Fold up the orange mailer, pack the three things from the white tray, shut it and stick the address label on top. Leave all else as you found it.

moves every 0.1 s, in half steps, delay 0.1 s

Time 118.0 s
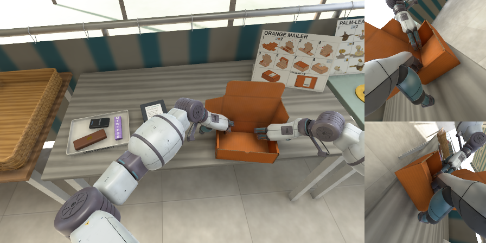C551 R586690387498582557400500497056t521520653i530596655m506596654e691651280 L527689391498594534400500495087t521495653i530389655m506388654e437630283

R494500572500494500500 L492500553501494502500
R493500568500494500500 L495500544
R494502555 L500502523
R494502539500498500500 L500500507
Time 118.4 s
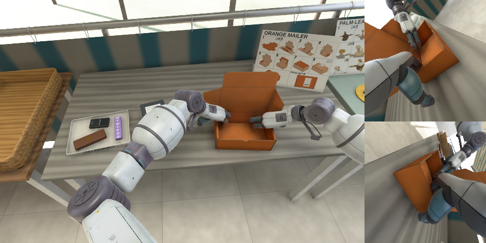C551 R584690401496582557400500493056t521520653i530596655m506596654e685648290 L526689400497594534400499492087t521495653i530389655m506388654e441629289

R498500521
R500498507
hold
hold
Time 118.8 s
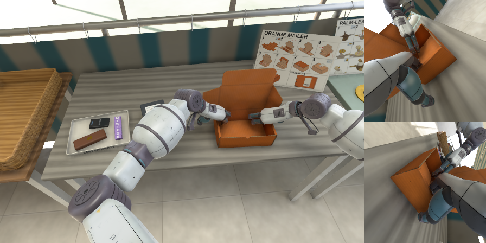C551 R584689404496582557400500492056t521520653i530596655m506596654e684648292 L526689400497594534400499492087t521495653i530389655m506388654e441629289

R500502500
hold
hold
R499500498
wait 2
R510466480494502499500 L499458488494502499500
R518430461490504500500 L499418478489504498500
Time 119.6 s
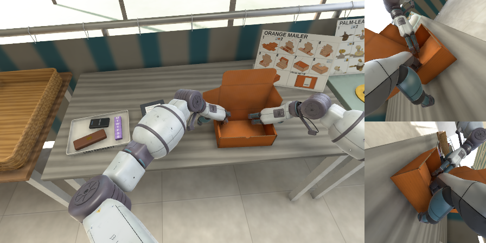C551 R584689403496582557400500493056t521520653i530596655m506596654e685647292 L526689400497594533400499493087t521495653i530389655m506388654e440628289

R526414458488508501500 L496406475488500497500
R528432457487510502500t500502500i500498500m500499500 L490430473488492497500t501498500m500502500
R530446467486514505500t500505500i500495500m500495500 L480454477488482497500t501495500i500503500m500505500
R531462474486520508500t500509500i500492500m500492500 L473472480489474496500e470480480
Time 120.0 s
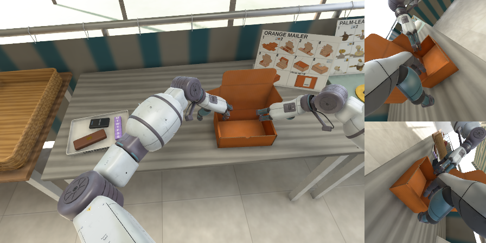C551 R590673394498587550400498499054t521521653i530595655m506595654e693642290 L524671394498597525401501489085t521494653i530389655m506389654e435622288

R533476478484526509500t500510500i500490500m500490500 L468484481489468496500i500504500e468484471
R537484480486528511500t500504500i500498500m500499500 L467488480491466494500t500497500i500501500e469488468
R538488481486530511500t501515497i500490498m500496499 L467492480490466493500t500493500i500503500m500502500
R538490481486530511500t500501500i500498500m500498500 L467494480490466493500t500501500i500501500m500501500
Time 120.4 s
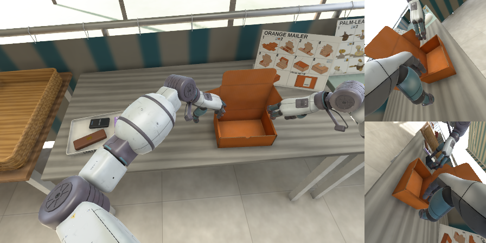C551 R598668389500592540402492519037t521530653i530587654m506588654e699642284 L517668389496599517406502466076t522490653i530393655m506393654e429619282

R537488482487530512500t500501500i500499500m500499500 L466492481491464494500
R537490482487530512500t501510498i500493499m500496499 L466494481489464496500m500499500
R538490481486530511500t502523493i500485496m500492498 L467494480489466496500t500501500
R540490483486530511500t501516495i500489497m500494498 L466490481492466496500
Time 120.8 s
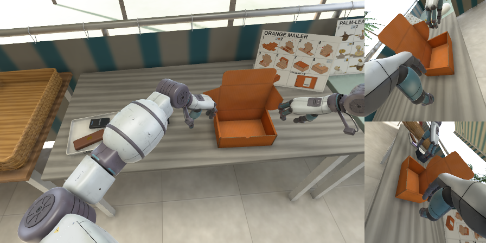C551 R606666384500595530410486542020t522541651i530578653m506583653e703641276 L510666385497600508419502442077t522491653i529394655m506394654e423617274

R537490482486530511500t499486503i500509502m500502501 L458492484492466496500
R538490481486530511500e513504468 L450496487492466496500
R538490481486528511500 L438496491495468496500
R540490483486528511500 L425496496496470498500
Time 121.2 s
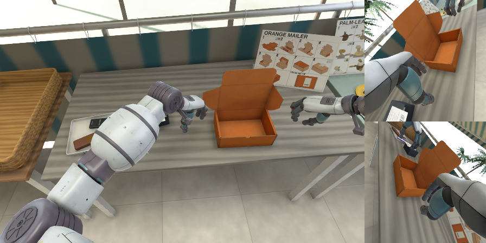C551 R614663380497598520424485563027t522535653i530582654m506583654e707642269 L500665381499600501437500423077t522491653i529394655m506393654e418615267

R540490483486530511500 L413498500499472498500
R535492484487528510500 L405498506500472500500
R522494489492518506500 L398498507500472500500e474470465
L398500507500472500500e475470464
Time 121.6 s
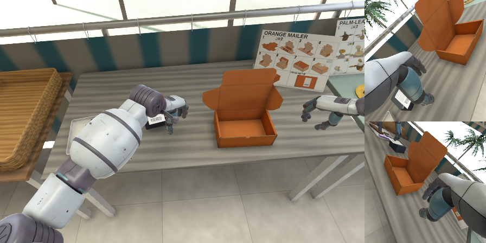C551 R622661376492599511439486578031t522532653i530584654m506583654e710641264 L481664382500600500455500411077t522491653i529394655m506393654e412609258

L397498510501472502500e480474470
L397500510501472502500
L399500508501472502500
L399498508500472500500
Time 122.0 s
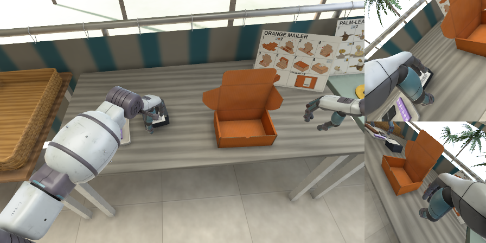C551 R622661376492599511440486579031t522532653i530584654m506583654e710641264 L458664384500600500475500403077t522491653i529394655m506393654e408604252

L398498507500472500500
L398498507500474503500
L398500507500474503500
L397498510501472502500
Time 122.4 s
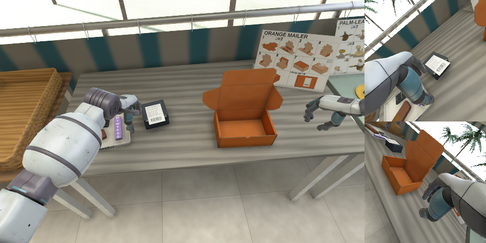C551 R622661376492599511440486579031t522532653i530584654m506583654e710641264 L435664386500600500496500400077t522491653i529394655m506393654e406601248

L399500508501472502500e495486494
L399500508501472502500e496486498
L399498508501472502500
L398500507500472500500
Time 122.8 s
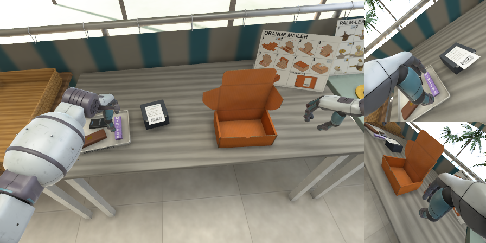C551 R622661376492599511440486579031t522532653i530584654m506583654e710641264 L413664388500600500517500401077t522491653i529394655m506393654e405599248

L397498510501472502500
L399498508501472502500
L399500508501472502500
L406498508500474503500
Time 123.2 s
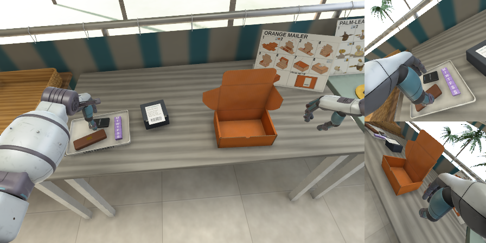C551 R622661376492599511440486579031t522532653i530584654m506583654e710641264 L390663390501600500538500407077t522491653i529394655m506393654e406600251

L444500505500484503500
L481500502
hold
hold
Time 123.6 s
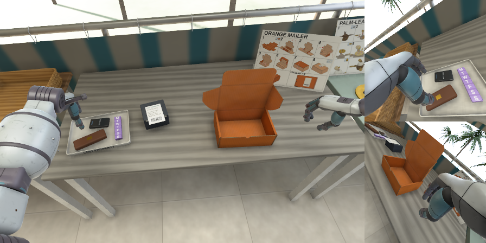C551 R622661376492599511440487579031t522532653i530584654m506583654e710641264 L380663390500600500546500411077t522491653i529394655m506393654e407601253

L503500500500500500500
hold
L500524497t500496500i500502500m500503500
L500564487500498500500t500497500i501500500m500501500e501512492
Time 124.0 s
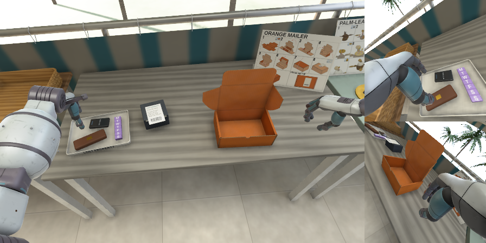C551 R622661376492599511440486579031t522532653i530584654m506583654e710641264 L380664390500600500546500411077t522491653i529394655m506393654e407601253

L502592479t500492500i500504500m500503500
L499592478500498500500t500498500i500502500
L500582483t500497500
L502570489t500502500i500501500m500501500
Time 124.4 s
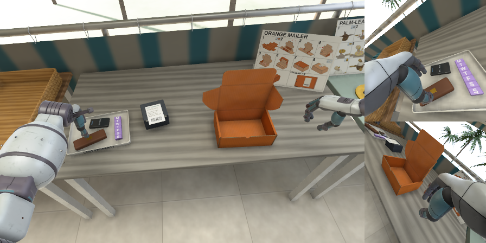C551 R622661376492599511440486579031t522532653i530584654m506583654e710641264 L380682386500600500548500412068t522485653i530397655m506396655e409607251

L501558494m500501500
L502550499
L500536500t500497500i500503500m500503500
L502516499t500499500i500500499m500501500
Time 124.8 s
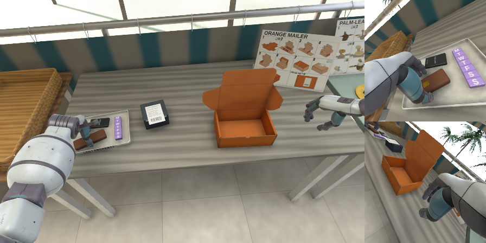C551 R622661376492599511440486579031t522532653i530584654m506583654e710641264 L381694385500600500548500412069t522486653i530397655m506397655e411611252

Lt500494500i500503500m500502500
L502504496t500487499i500507499m500504499
Lt501481498i500512499m500506499
Lt501482498i500511499m500507499
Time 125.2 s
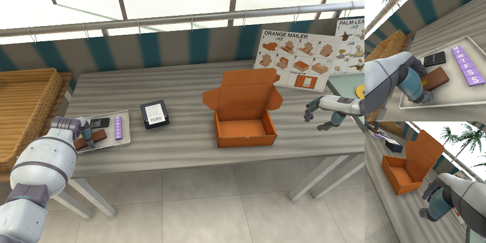C551 R622661375492599511440486579031t522532653i530584654m506583654e710641264 L381695385500600500548500412055t522478653i530404654m506401654e411611252

Lt501486498i500510499m500507499
Lt501486498i500511499m500506500
Lt501485498i500511499m500506500
Lt501484497i500511498m500506499
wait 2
L502458499
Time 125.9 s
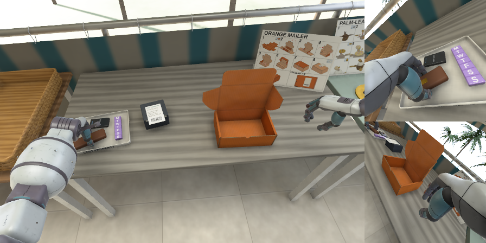C551 R622661376492599511440486579031t522532653i530584654m506583654e710641264 L381695385500600500548500412049t522475653i530406654m506406654e411611252

L502416499e480456483
L507396500
L520408497
L540432497500504500500
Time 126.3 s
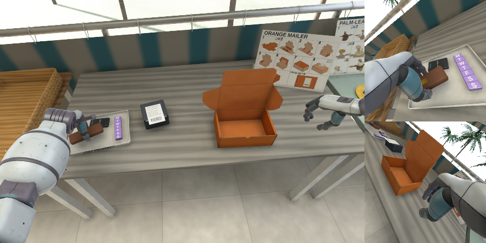C551 R622661376492599511440486579031t522532653i530584654m506583654e710641264 L382679385500600500548500412049t522475653i530406654m506406654e406603248

L557450500500506500500
L580474500499506498500
L594488499499508498500
L602496496500510500500
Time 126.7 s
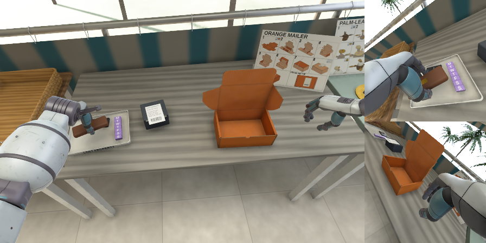C551 R622661376492599511440487579031t522532653i530584654m506583654e710641264 L397670384500600500544500410049t522475653i530406654m506406654e405601245

L603498498500510500500e500500500
L603498498499510498500
L604496499499510498500
L605500496499508498500
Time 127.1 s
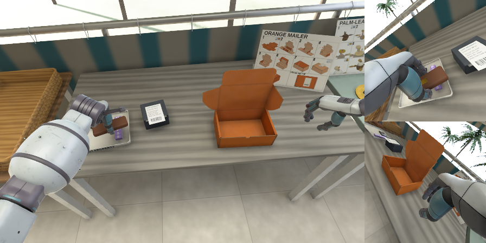C551 R622661376492599511440486579031t522532653i530584654m506583654e710641264 L419669383499600500537500407049t522475653i530406654m506406654e406602246

L605500496499508498500
L606498498499510498500
L603496498500510500500
L603498498500510500500e514520525
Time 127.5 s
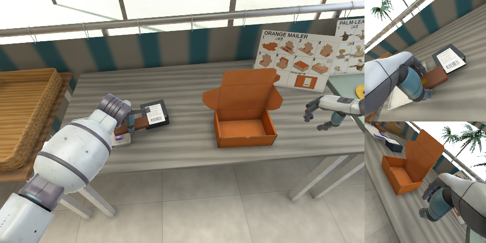C551 R622661376492599511440487579031t522532653i530584654m506583654e710641264 L442668382500600500531500405049t522475653i530406654m506406654e409607250

L603498498499510498500e517522530
L606498498499510498500e521528532
L605498496500508500500e524530535
L603498498500508500500
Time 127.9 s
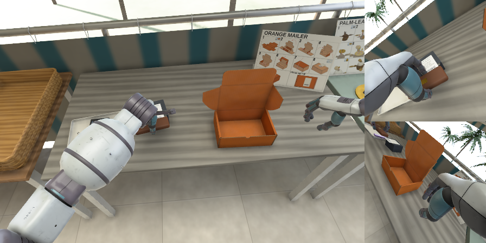C551 R622661376492599511440487579031t522532653i530584654m506583654e710641264 L465668382500600500524500403049t522475653i530406654m506406654e413613256

L604498499499510498500
L604498499499510498500
L603500498500510500500
L604500499500508500500e540530547
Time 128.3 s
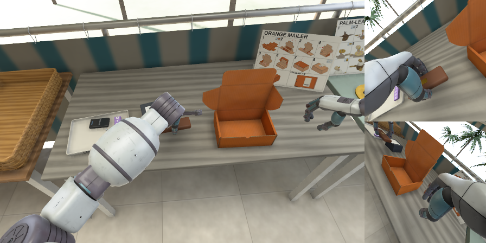C551 R622661376492599511440487579031t522532653i530584654m506583654e710641264 L488667381500600500518500402049t522475653i530406654m506406654e420621265

L604500502500508500500e544530552
L605500506499508498500e551532554
L603506508499506498500e556536555
L602500513500506500500e560532557
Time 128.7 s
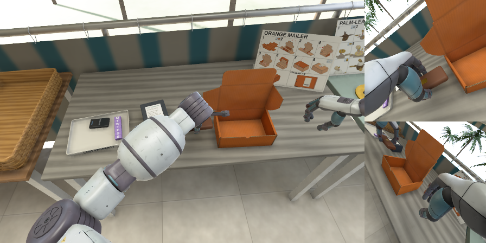C551 R622661376492599511440487579031t522532653i530584654m506583654e710641264 L511668382500600500512500401049t522475653i530406654m506406654e431628277

L604506512500506500500e565532556
L604504512e568528554
L604504512500504500500e570526553
L602504513500506500500e573522550
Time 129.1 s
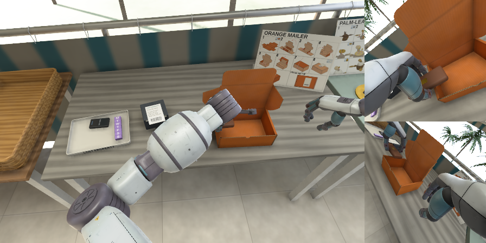C551 R622661376492599511440487579031t522532653i530584654m506583654e710641264 L533668384500600500508500400049t522475653i530406654m506406654e446634289

L602506513500506500500e574520549
L602504513502504499500e576518548
L597506510502504499500e572516543
L560500507
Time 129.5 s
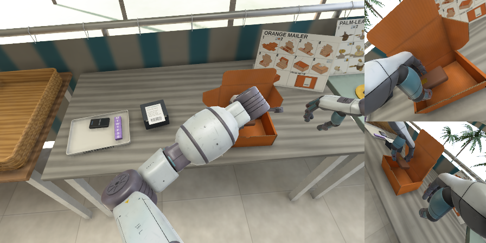C551 R622661376492599511440487579031t522532653i530584654m506583654e710641264 L556670387500600500505500400049t522475653i530406654m506406654e463638299

L520498503
hold
hold
hold
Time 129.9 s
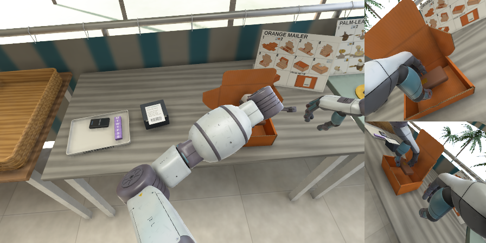C551 R622661376492599511440487579031t522532653i530584654m506583654e710641264 L561670387500600500504500400049t522475653i530406654m506406654e465639300

hold
L501532504
L499564508
L498578507
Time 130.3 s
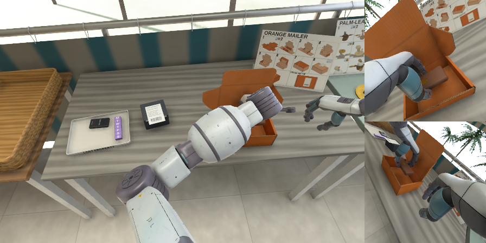C551 R622661376492599511440486579031t522532653i530584654m506583654e710641264 L561674388500600500504500400049t522475653i530406654m506406654e465641299

L496572508e504516485
L498564507
L499550506500502500500
L501540502
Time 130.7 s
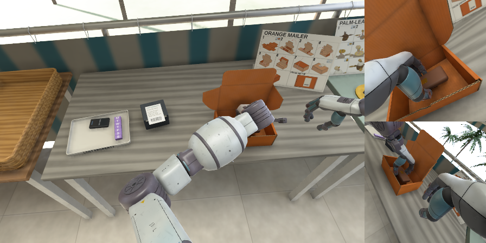C551 R622661376492599511440486579031t522532653i530584654m506583654e710641264 L560689390500600500504500400049t522475653i530406654m506406654e466645296

L500528503t501488498i499508499m500505499
R500500500 L498516501t500496500i500503500m500502500
Lt500501500i500499500m500499500
hold
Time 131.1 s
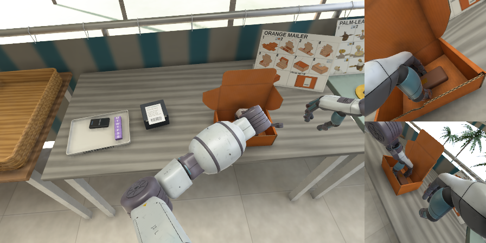C551 R622661376492599511440486579031t522532653i530584654m506583654e710641264 L560694390500600500503500400050t522476653i530406654m506406654e467646295

Li500499500m500499500
Lt500501500i500499500m500499500
Lt500503500i500497500m500497500
Lt500507500i500495500m500495500
Lt500508500
Lt500508500
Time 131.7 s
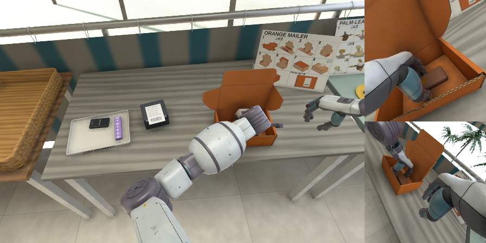C551 R622661376492599511440486579031t522532653i530584654m506583654e710641264 L560694390500600500503500400060t522481653i530401654m506401654e467646295

Li500498500
hold
Lt500500501
Lt500499500
Lt500497500i500501500
L500494500t500492500i500504500m500502500
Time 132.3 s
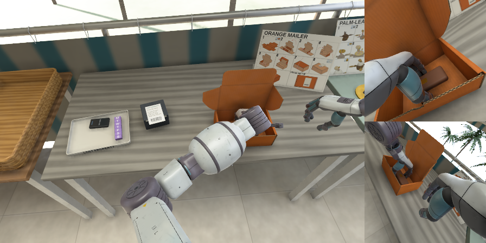C551 R622661376492599511440486579031t522532653i530584654m506583654e710641264 L560694390500600500503500400067t521486653i530399654m506399654e467646295

L502458496t500488499i500508500m500504500
L500418493t500501500i500500501m500501500e489474518
L490406490t500505500i500498500m500499500e482466519
L478418487e474470512
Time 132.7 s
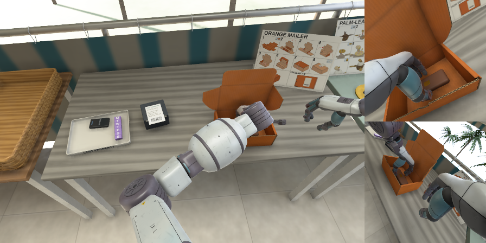C551 R622661376492599511440486579031t522532653i530584654m506583654e710641264 L560683389500600500503500400058t521480653i530402655m506401654e464642297

L456440488i500499500e460476497
L434458489e447476482
L414474489500498500500e435476466
L403486488e428476457
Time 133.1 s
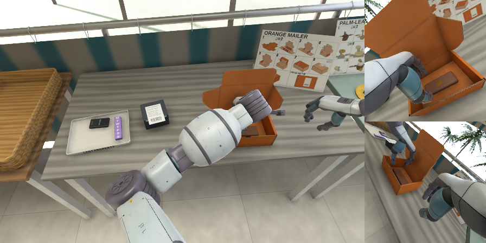C551 R622661376492599511440486579031t522532653i530584654m506583654e710641264 L549670386500600500503500400063t521484653i530400655m506400654e453636293

L399494486e426476451
L398492487e427472450
L398490487e430468447
L398492487e434466445
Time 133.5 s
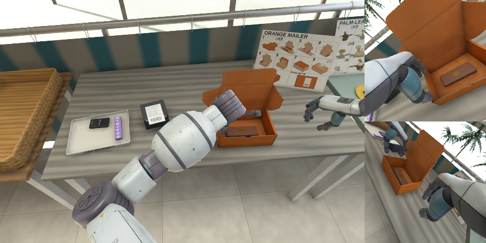C551 R622661376492599511440486579031t522532653i530584654m506583654e710641264 L527669383500600501504501400063t521484653i530400655m506400654e437631282

L398494491e438464447
L398494494i500499500e442462449
L400494500498498501500e448462451
L400496507e455462456
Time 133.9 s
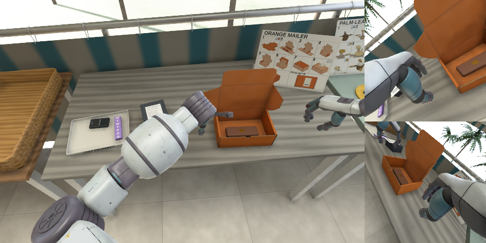C551 R622661376492599511440486579031t522532653i530584654m506583654e710641264 L505667382500600500504500400063t521484653i530400655m506400654e424622271

L401498514
L399500518
L401498522
L400500523
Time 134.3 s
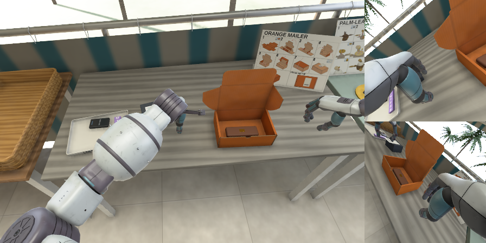C551 R622661376492599511440486579031t522532653i530584654m506583654e710641264 L483667385500600500504500400064t521484653i530400655m506400654e417615263

L400500523500498500500
L400500523e481472482
L401498524e482472486
L401498524e486478488
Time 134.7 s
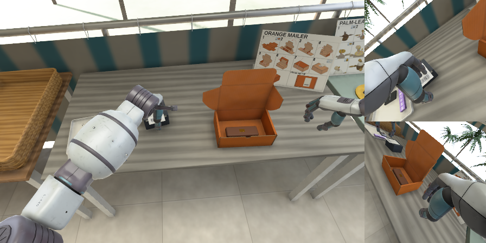C551 R622661376492599511440486579031t522532653i530584654m506583654e710641264 L461667390500600499505499400064t521484653i530400655m506400654e412610259

L401502522e490484490
L400498523503498500500e494484495
L400500523e494488499
L400500523500498500500e498492504
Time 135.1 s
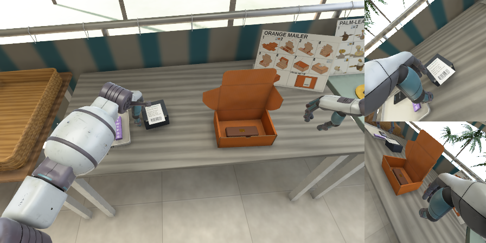C551 R622661376492599511440486579031t522532653i530584654m506583654e710641264 L439667396500600500506500400064t521484653i530400655m506400654e411606258

L401502522e501494512
L401498524
L400502523501498502500
L400500523
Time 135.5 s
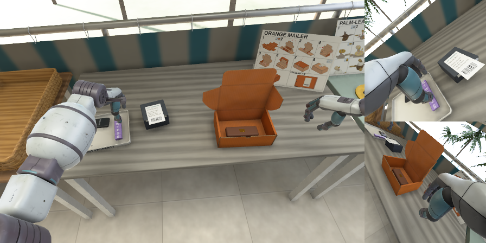C551 R622661376492599511440486579031t522532653i530584654m506583654e710641264 L417667401501600499506499400064t521484653i530400655m506400654e412606262

L401498524
L402500523
L401500524501498502500
L407500522
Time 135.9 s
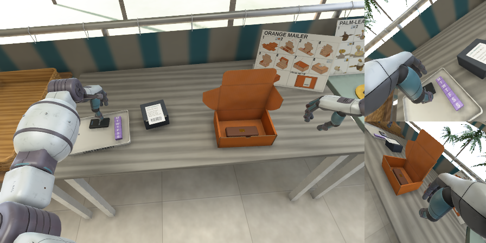C551 R622661376492599511440486579031t522532653i530584654m506583654e710641264 L395667406501600500507500400064t521484653i530400655m506400654e416606270

L444502512
L482500503
L500498500
hold
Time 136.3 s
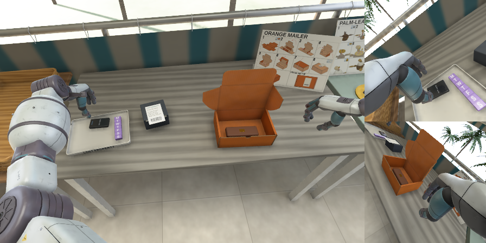C551 R622661376492599511440487579031t522532653i530584654m506583654e710641264 L385667409501600500508500400064t521484653i530400655m506400654e418605274

hold
hold
L498536501500498500500e505506506
L497568502e514518512
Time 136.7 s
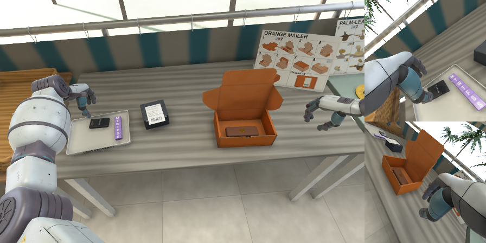C551 R622661376492599511440486579031t522532653i530584654m506583654e710641264 L385668409500600500508500400064t521484653i530400655m506400654e418606275

L498582501500498500500
L498574501500496500500
L498566501
L500558500
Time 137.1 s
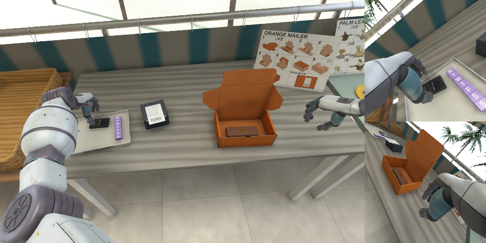C551 R622661376492599511440486579031t522532653i530584654m506583654e710641264 L385685409500600500510500401064t521484653i530400655m506400654e422612278

L501550502
L500544500t500499500i500501500
L500528503
L498516504
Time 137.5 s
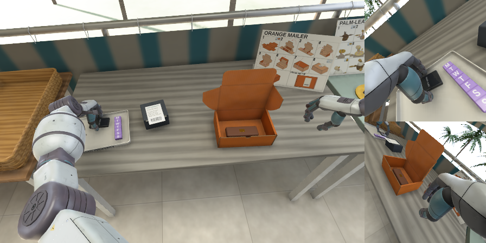C551 R622661376492599511440486579031t522532653i530584654m506583654e710641264 L385693409500600501510501401061t521484653i530400655m506404653e426615280

L499516506m500496502
L498514507t500498500i500502500m500497502
L499514506t500495500i500505500
Lt500495500i500505500
